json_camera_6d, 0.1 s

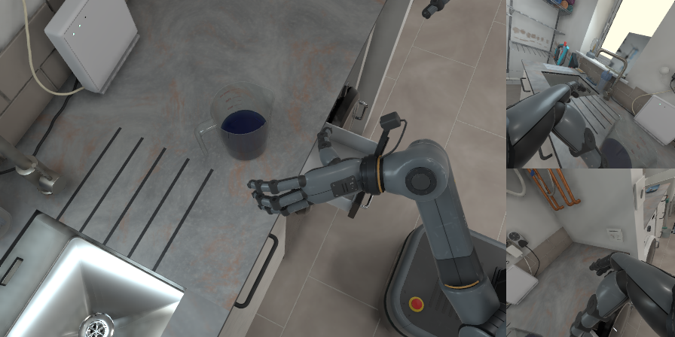R 305 -319 815, -80 35 48, 1 -80 60, 96, tips 17 -13 122, 29 106 124, 6 107 125, -18 107 121. L 60 -19 781, -57 -39 72, 75 -60 27, 96, tips 17 37 106, 32 -130 106, 6 -131 108, -21 -131 104. Camera 1799, -5 -40 -92
{"right": {"position": [0.305, -0.319, 0.815], "rotation": [-0.594, -0.486, -0.641, 0.009, -0.801, 0.599], "gripper": 0.096, "thumb": [0.017, -0.013, 0.122], "index": [0.029, 0.106, 0.124], "middle": [0.006, 0.107, 0.125], "ring": [-0.018, 0.107, 0.121]}, "left": {"position": [0.060, -0.019, 0.781], "rotation": [-0.330, -0.694, -0.640, 0.752, -0.603, 0.266], "gripper": 0.096, "thumb": [0.017, 0.037, 0.106], "index": [0.032, -0.130, 0.106], "middle": [0.006, -0.131, 0.108], "ring": [-0.021, -0.131, 0.104]}}

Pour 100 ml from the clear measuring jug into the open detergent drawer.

{"right": {"position": [0.305, -0.319, 0.816], "rotation": [-0.594, -0.486, -0.641, 0.008, -0.801, 0.599], "gripper": 0.096, "thumb": [0.017, -0.013, 0.122], "index": [0.029, 0.106, 0.124], "middle": [0.006, 0.107, 0.125], "ring": [-0.018, 0.107, 0.121]}, "left": {"position": [0.067, -0.035, 0.811], "rotation": [-0.328, -0.625, -0.709, 0.659, -0.688, 0.302], "gripper": 0.096, "thumb": [0.017, 0.037, 0.106], "index": [0.032, -0.130, 0.106], "middle": [0.006, -0.131, 0.107], "ring": [-0.021, -0.131, 0.104]}}
